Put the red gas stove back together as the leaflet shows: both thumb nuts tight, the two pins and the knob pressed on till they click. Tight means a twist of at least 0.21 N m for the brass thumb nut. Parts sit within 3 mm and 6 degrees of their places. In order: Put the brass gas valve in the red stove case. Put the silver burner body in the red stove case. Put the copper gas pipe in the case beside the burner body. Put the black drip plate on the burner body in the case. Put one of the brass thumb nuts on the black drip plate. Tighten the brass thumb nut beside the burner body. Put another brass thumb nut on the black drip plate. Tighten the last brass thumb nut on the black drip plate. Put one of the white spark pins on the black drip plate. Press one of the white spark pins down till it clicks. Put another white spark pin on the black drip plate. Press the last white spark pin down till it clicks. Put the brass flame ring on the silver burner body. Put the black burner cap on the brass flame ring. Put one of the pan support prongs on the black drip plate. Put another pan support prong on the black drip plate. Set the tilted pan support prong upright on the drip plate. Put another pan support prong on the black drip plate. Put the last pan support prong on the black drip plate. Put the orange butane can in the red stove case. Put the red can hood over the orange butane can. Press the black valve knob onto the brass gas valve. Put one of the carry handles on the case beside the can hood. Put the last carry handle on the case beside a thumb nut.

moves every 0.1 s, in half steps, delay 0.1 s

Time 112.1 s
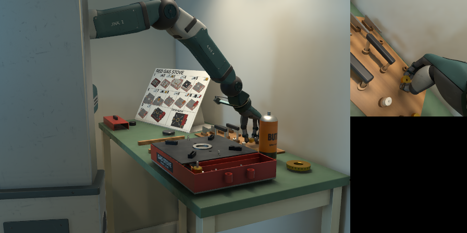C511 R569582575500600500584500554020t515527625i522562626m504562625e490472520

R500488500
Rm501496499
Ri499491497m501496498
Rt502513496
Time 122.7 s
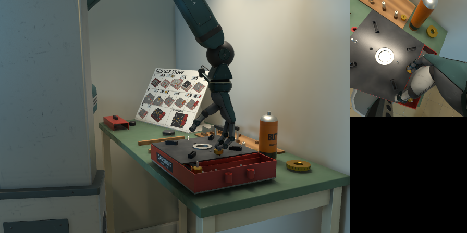C511 R522562501441580502580559498080t515498625i521592626m504594625e477432487

R512510521499612502500
R515510518499612502500i500518495
R518510514501610503500m500506500
R522510511501610503500i500518496
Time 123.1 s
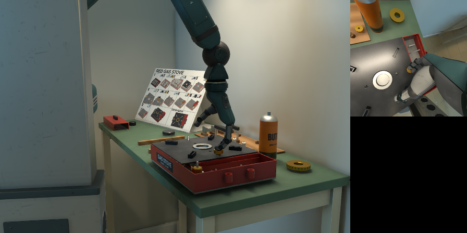C511 R525562507462580546553560440080t515498625i521594625m504594626e476432487

R523512507501610504500
R523512501501610504500m501506499
R522512497499610502500
R521514492499612502500
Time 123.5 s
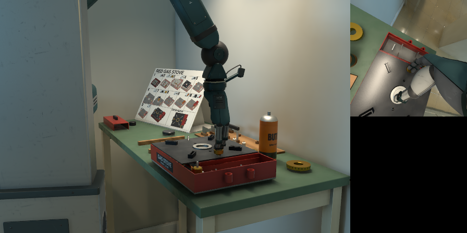C511 R532562509507580560492560421082t515498625i520595625m504596625e476432489

R519514487499612502500
R516514484499612502500i501517496
R512512483500604500500m500503500
R506504487500566500500i501517495
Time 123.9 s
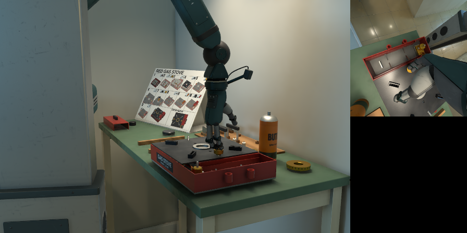C511 R537562505544580540440560447082t515498625i521595626m505597625e476433489

R497496495500518500500m499501500
R492496506501458498500m499498500
R487500515501412498500i501508497m500496500
R484502516501394498500i501502499
